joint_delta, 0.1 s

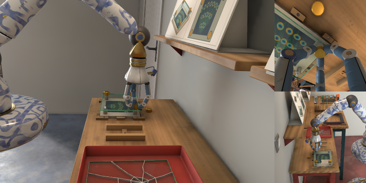R joints -22 35 -19 95 14 52 79, 548 73 50, 0 0 -100, 15 -99 0, 19, tips 0 -18 146, 15 8 146, -15 9 146. Torso joints 498. Base. Camera 462 -717 342, 11 95 -29, 99 -10 6

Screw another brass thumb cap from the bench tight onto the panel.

R451511431501552507756485t500508496i488495494m509492495 B500500500
